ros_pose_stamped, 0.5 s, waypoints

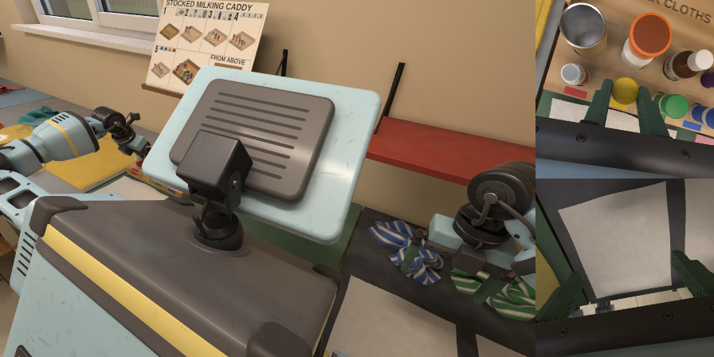R 373 -327 204, 0 0 -100, 0 -100 0, 110. L 465 617 106, 47 5 -88, 9 -100 0, 31. Base. Camera -35 -173 607, 72 39 -57, 50 -86 5
right_pose: {position: {x: 0.3729, y: -0.3274, z: 0.2037}, orientation: {x: -1.000, y: 0.000, z: 0.000, w: 0.000}}
right_gripper: {position: 0.1100}
left_pose: {position: {x: 0.4647, y: 0.6171, z: 0.1060}, orientation: {x: -0.969, y: -0.045, z: -0.244, w: 0.013}}
left_gripper: {position: 0.0309}
base: {forward: 0.0000, left: 0.0000, turn_left: 0.000}

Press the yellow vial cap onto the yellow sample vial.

left_pose: {position: {x: 0.4656, y: 0.6167, z: 0.1001}, orientation: {x: -0.969, y: -0.045, z: -0.244, w: 0.013}}
left_gripper: {position: 0.0005}
